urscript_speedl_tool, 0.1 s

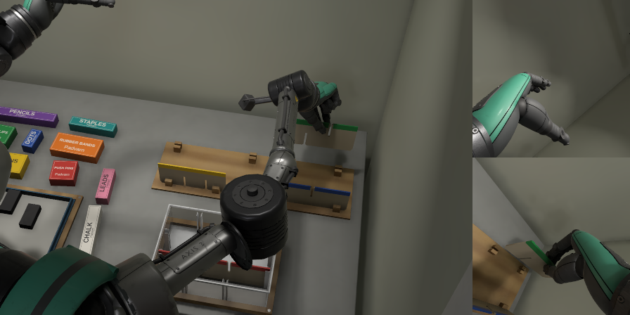R 200 1005 943, 42 90 -10, 18 3 98, 0, tips 15 38 124, 24 51 125, 6 53 125, -10 42 59, -21 40 54. L -196 602 887, 98 -12 15, 17 23 -96, 96, tips 15 12 123, 21 -106 124, 4 -106 125, -13 -107 122, -28 -104 102. Camera 1158, 1 76 65, 100 -2 0

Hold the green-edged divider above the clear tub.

speedl(in_tool([0.000, 0.000, 0.000, 0.00, 0.00, 0.00]), a=5) # right
rq_move(255) # right
set_thumb([0.000, 0.000, 0.000]) # right
set_index([0.000, 0.000, 0.000]) # right
set_middle([0.000, 0.000, 0.000]) # right
set_ring([0.000, 0.000, 0.000]) # right
set_little([0.000, 0.000, 0.000]) # right
speedl(in_tool([0.000, 0.000, 0.000, 0.00, 0.00, 0.00]), a=5) # left
rq_move(0) # left
set_thumb([0.000, 0.000, 0.000]) # left
set_index([0.000, 0.000, 0.000]) # left
set_middle([0.000, 0.000, 0.000]) # left
set_ring([0.000, 0.000, 0.000]) # left
set_little([0.000, 0.000, 0.000]) # left
